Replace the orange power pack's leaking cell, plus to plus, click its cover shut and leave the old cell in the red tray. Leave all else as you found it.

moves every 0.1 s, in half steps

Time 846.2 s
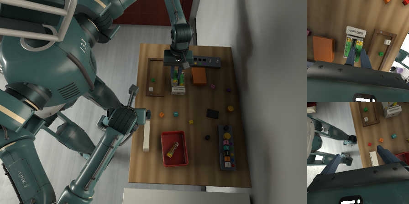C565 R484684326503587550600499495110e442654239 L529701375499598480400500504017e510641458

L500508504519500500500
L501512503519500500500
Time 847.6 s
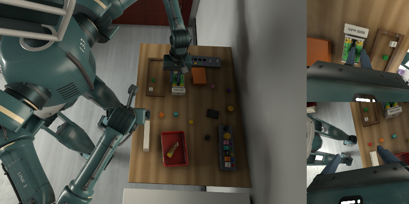C565 R484684326503587550600499495110e442654239 L529709374500598479400501504017e511642458

L499508502
R502500501 L499498502
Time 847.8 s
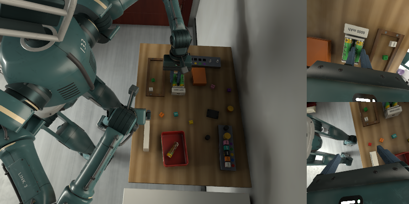C565 R484684326503587550600499495110e442654239 L529709374500598479400500504017e511642458

L499490502
L500490500
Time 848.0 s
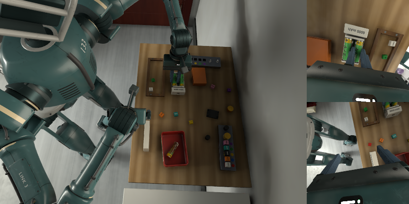C565 R484684326503587550600499495110e442654239 L529708374499598479400500504017e511642458

hold
hold
L500498500
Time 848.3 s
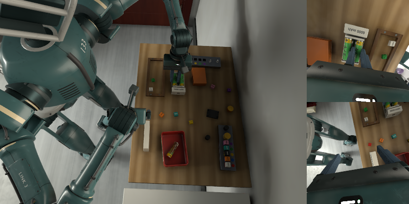C565 R484684326503587550600499495110e442654239 L529707374499598480400500504017e511642458

hold
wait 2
L500506500
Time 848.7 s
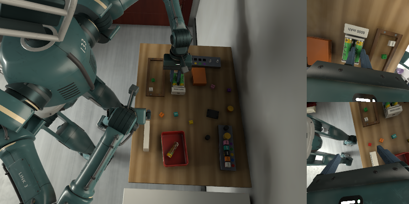C565 R484684326503587550600499495110e442654239 L529707374499598480400500504017e511642458

L500512500500500500510
L500510500500500500505
